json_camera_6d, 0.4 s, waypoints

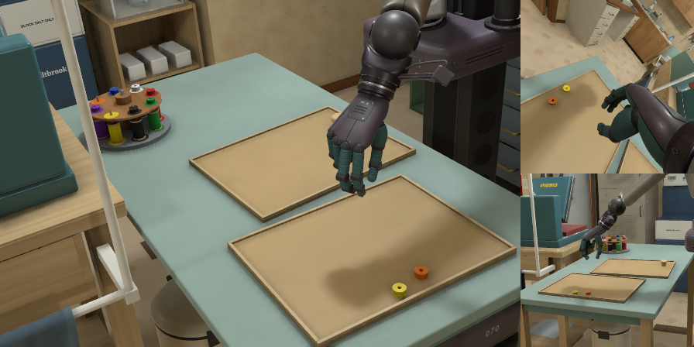R 168 12 1090, 9 85 51, -65 44 -62, 29, tips 15 25 124, 24 69 125, 7 69 125, -10 40 66, -21 39 60. Base. Camera 1501, -10 -86 -51
{"arm": {"position": [0.168, 0.012, 1.090], "rotation": [0.750, 0.278, -0.600, -0.655, 0.438, -0.616], "gripper": 0.029, "thumb": [0.015, 0.025, 0.124], "index": [0.024, 0.069, 0.125], "middle": [0.007, 0.069, 0.125], "ring": [-0.010, 0.040, 0.066], "little": [-0.021, 0.039, 0.060]}, "base": [0.000, 0.000, 0.000]}

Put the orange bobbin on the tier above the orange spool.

{"arm": {"position": [0.242, 0.088, 1.044], "rotation": [0.762, 0.267, -0.590, -0.640, 0.444, -0.627], "gripper": 0.029, "thumb": [0.015, 0.025, 0.124], "index": [0.024, 0.069, 0.125], "middle": [0.007, 0.069, 0.125], "ring": [-0.010, 0.040, 0.065], "little": [-0.021, 0.039, 0.059]}, "base": [0.000, 0.000, 0.000]}
